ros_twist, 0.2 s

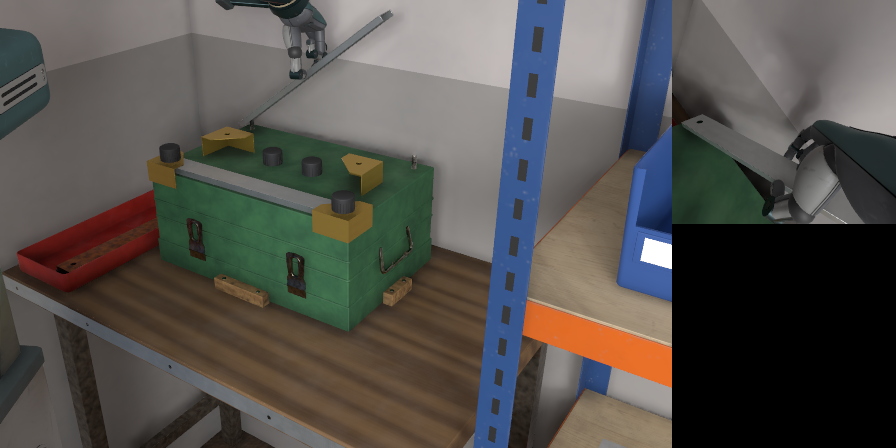R 609 -308 287, -4 -11 -99, 93 -37 0, 20, tips 17 23 107, 18 69 108, 6 45 62. Base. Camera -583 -465 634, 88 9 -46, 9 -100 -1

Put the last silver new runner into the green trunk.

twist: {linear: {x: -0.022, y: -0.039, z: -0.073}, angular: {x: 0.01, y: -0.01, z: -0.10}}
gripper: {position: 0.005}
thumb: {thumb_x: 0.000, thumb_y: 0.000, thumb_z: 0.000}
index: {index_x: 0.000, index_y: 0.000, index_z: 0.000}
middle: {middle_x: 0.000, middle_y: 0.000, middle_z: 0.000}
cmd_vel: {linear: {x: 0.000, y: 0.000}, angular: {z: 0.00}}
